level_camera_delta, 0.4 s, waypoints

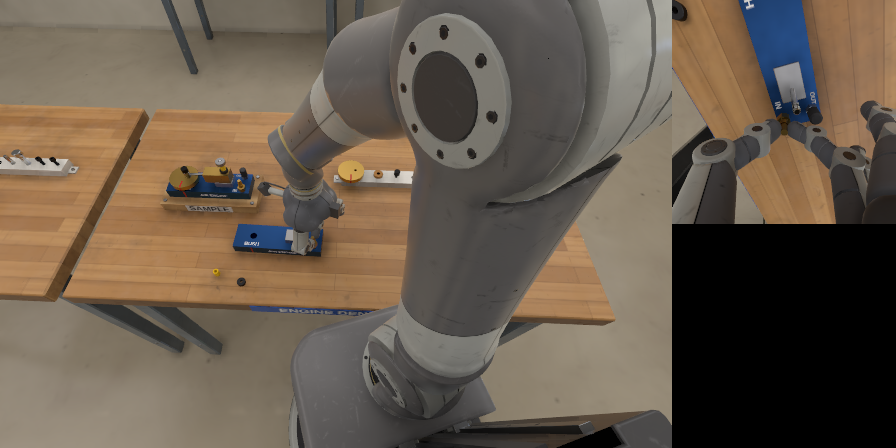R -53 646 373, 0 100 0, 38 0 93, 5, tips 0 -15 175, 30 94 176, 0 14 178, -30 95 177. Base. Camera 720, 0 85 53, 100 0 0

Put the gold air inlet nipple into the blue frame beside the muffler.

R500506500500500500495t500510496i500500500m500485494r500500500
